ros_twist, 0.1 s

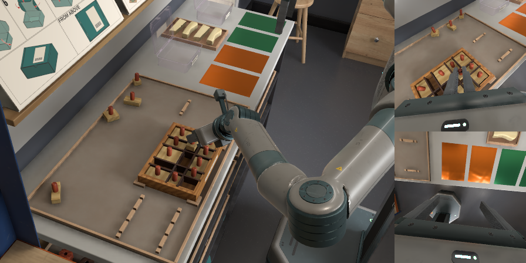R 482 -202 261, 0 0 -100, 0 -100 0, 128. L 580 312 88, 59 -34 -73, -50 -87 0, 13. Base. Camera 251 1202 953, 25 -70 -66, -91 -40 8

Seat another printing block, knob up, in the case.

right_twist: {linear: {x: 0.000, y: 0.000, z: 0.000}, angular: {x: 0.00, y: 0.00, z: 0.00}}
right_gripper: {position: 0.128}
left_twist: {linear: {x: 0.000, y: -0.005, z: -0.051}, angular: {x: 0.00, y: 0.00, z: 0.00}}
left_gripper: {position: 0.000}
cmd_vel: {linear: {x: 0.000, y: 0.000}, angular: {z: 0.00}}
